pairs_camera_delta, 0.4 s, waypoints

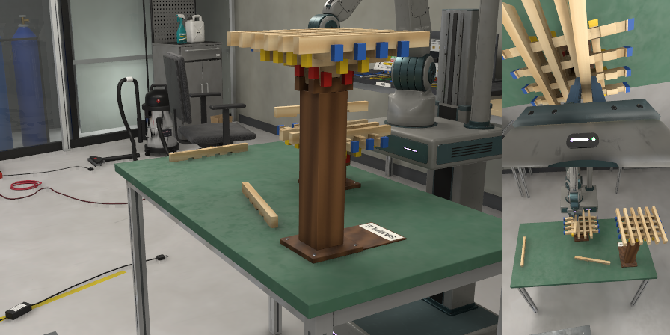R 203 -171 1756, 1 97 25, -38 -22 90, 17. Base. Camera 1293, -1 -97 -26

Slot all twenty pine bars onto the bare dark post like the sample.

position x=-18 y=+21 z=+36 rotation rx=+0.5 ry=-6.5 rz=-1.4 grip=-17 | base forward=+0 left=+0 turn_left=+0.0
